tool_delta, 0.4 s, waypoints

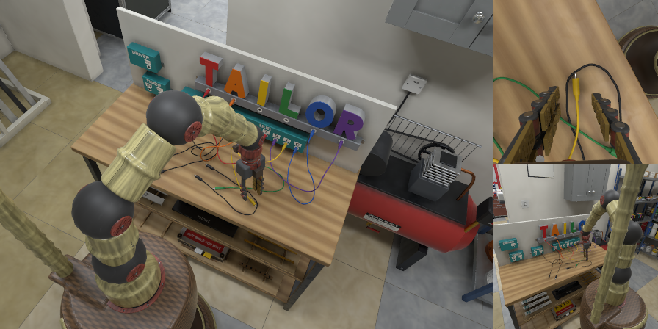R 112 1107 651, 10 99 -12, -78 0 -62, 46. Base. Camera 1164, 7 82 57, 100 -9 0

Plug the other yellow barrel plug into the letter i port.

R498504529500485500476 B500500500
